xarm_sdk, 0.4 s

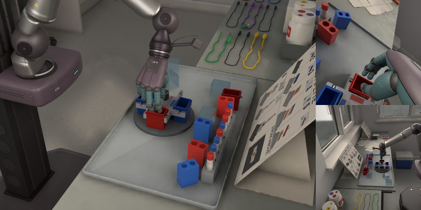R 533 -77 100, 2 6 -100, -3 -100 -7, 14, tips 15 33 124, 24 61 126, 7 61 125, -10 41 66, -22 40 59. Base. Camera 882 -968 778, -30 76 -58, 93 36 -1
arm.set_servo_cartesian([533.2, -77.0, 99.8, -176.2, -1.1, -2.0])
arm.set_gripper_position(122)
arm.move_thumb(14.6, 32.5, 124.4)
arm.move_index(24.0, 61.3, 125.8)
arm.move_middle(6.6, 61.3, 125.2)
arm.move_ring(-10.0, 40.8, 65.5)
arm.move_little(-21.7, 39.5, 58.9)
base.move(0.0, 0.0, 0.0)

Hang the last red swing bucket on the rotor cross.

arm.set_servo_cartesian([599.5, 7.2, 101.6, -182.4, -0.6, 0.8])
arm.set_gripper_position(124)
arm.move_thumb(14.6, 31.8, 124.4)
arm.move_index(24.0, 62.0, 125.7)
arm.move_middle(6.6, 61.1, 125.2)
arm.move_ring(-10.0, 40.3, 66.0)
arm.move_little(-20.7, 38.6, 59.9)
base.move(0.0, 0.1, 0.0)
